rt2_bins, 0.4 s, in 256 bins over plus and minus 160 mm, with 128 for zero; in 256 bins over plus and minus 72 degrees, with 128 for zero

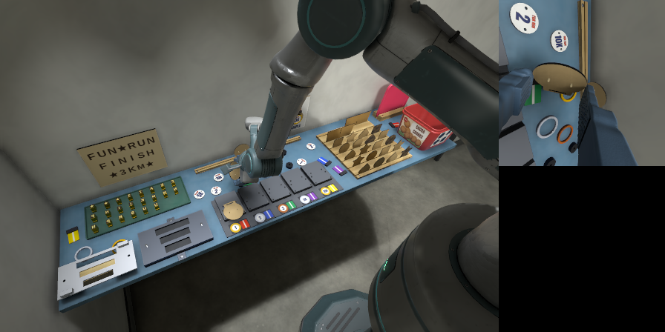R 675 53 94, 68 -24 -69, 53 -48 70, 60. Base. Camera 195 440 733, 51 -46 -73, -67 -74 0

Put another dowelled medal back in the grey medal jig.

0 93 145 129 89 158 180 103 128 128 128
